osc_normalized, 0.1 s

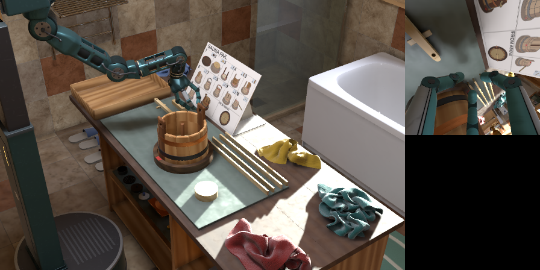R 608 -221 969, 31 -42 -85, 48 -71 52, 38, tips 0 -27 152, 23 13 152, -24 14 152. Base. Camera -473 -1922 2184, 46 69 -56, 83 -56 -1

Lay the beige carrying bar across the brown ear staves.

[-0.017, 0.034, -0.040, 0.093, -0.001, -0.196, 0.48, 0.000, 0.000, 0.000, 0.000, 0.000, 0.000, 0.000, 0.000, 0.000, 0.000, 0.000, 0.000]
